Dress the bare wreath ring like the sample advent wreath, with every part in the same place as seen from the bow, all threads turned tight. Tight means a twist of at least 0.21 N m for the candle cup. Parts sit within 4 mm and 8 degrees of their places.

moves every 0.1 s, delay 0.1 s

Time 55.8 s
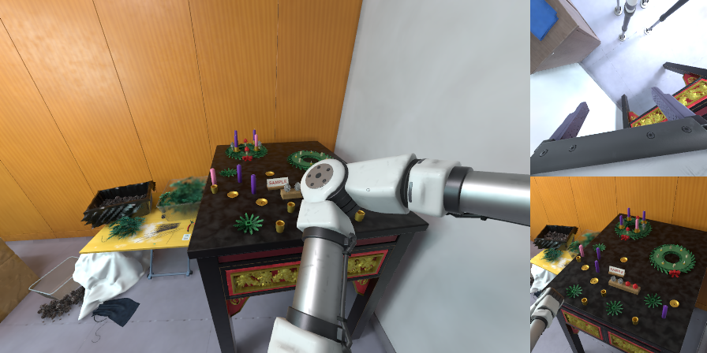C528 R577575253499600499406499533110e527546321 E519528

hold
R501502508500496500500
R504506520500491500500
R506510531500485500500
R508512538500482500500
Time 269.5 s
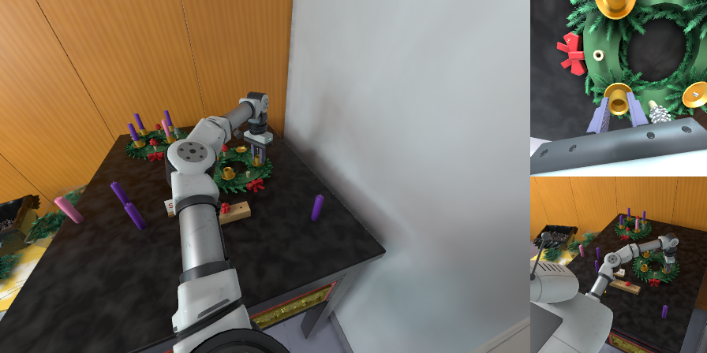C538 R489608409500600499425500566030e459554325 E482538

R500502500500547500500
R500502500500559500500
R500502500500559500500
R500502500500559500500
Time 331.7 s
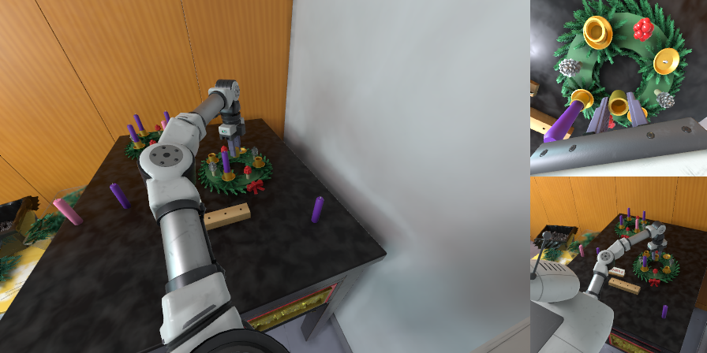C538 R467597409502600500534499594030e450554322 E482538

B551481499
B546483499
B535488500
B519493500
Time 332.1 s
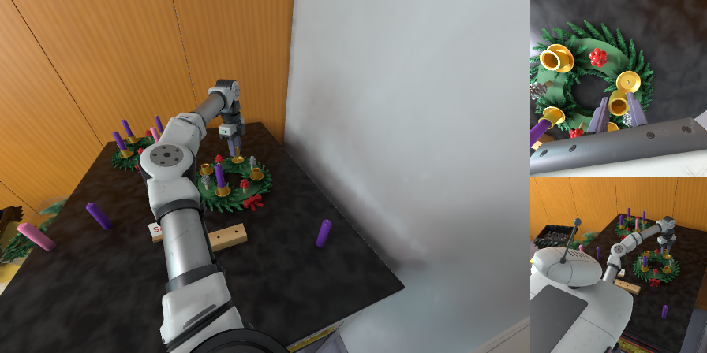C538 R467598408502600499534500594030e450554322 E482538

hold
hold
hold
hold
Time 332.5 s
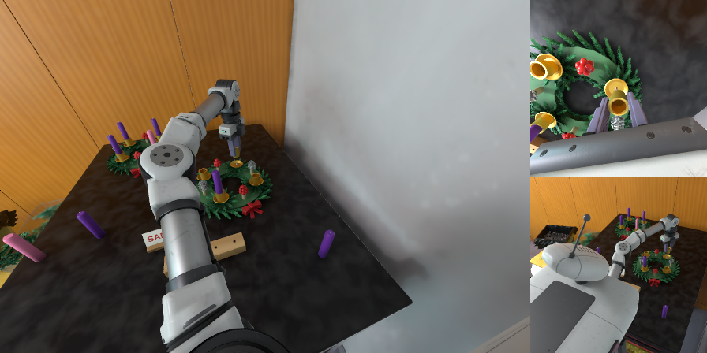C538 R467598408502600500534500594030e450554321 E482538

hold
hold
hold
hold
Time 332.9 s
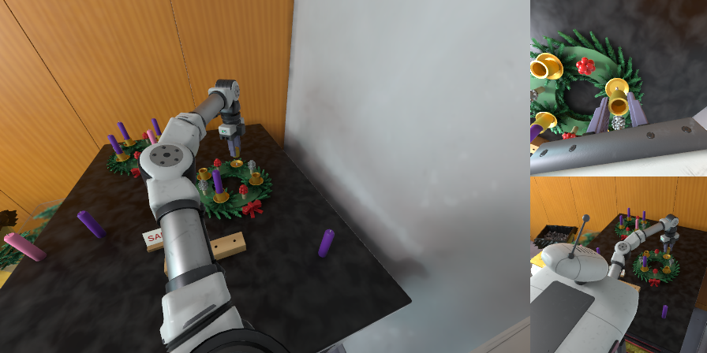C538 R467598408502600499534500594030e450554321 E482538

R500502500
R500508499
R499515498
R498518499500500501500
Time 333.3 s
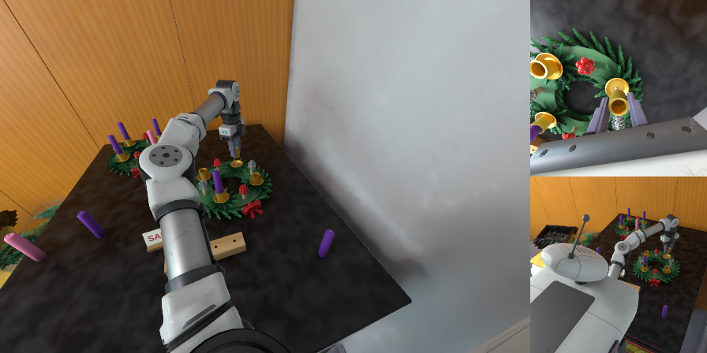C538 R467599408502600500534500594030e450554320 E482538

R499517499
R500513499
R500509499
R499506500
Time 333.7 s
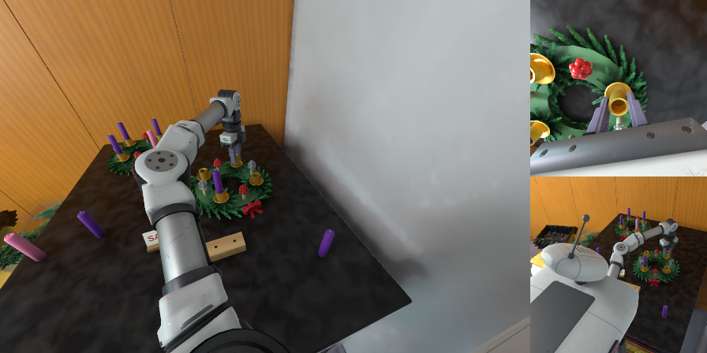C538 R467606407501600499534500594030e447557320 E482538

R500505500
R500503500
hold
hold
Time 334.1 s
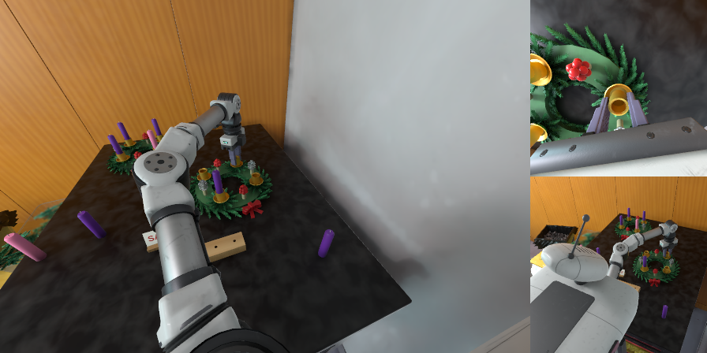C538 R467608407501600500534500594030e446558320 E482538

R500502500500522500500
R500502500500544500500
R500502500500556500500
R500502500500557500500
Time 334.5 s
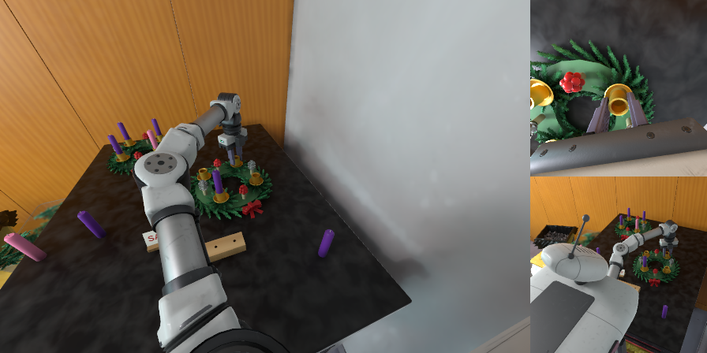C538 R467608407501600499574500567030e446559320 E482538

R500502500500558500500
R500502500500558500500
R500502500500557500500
R500502500500557500500
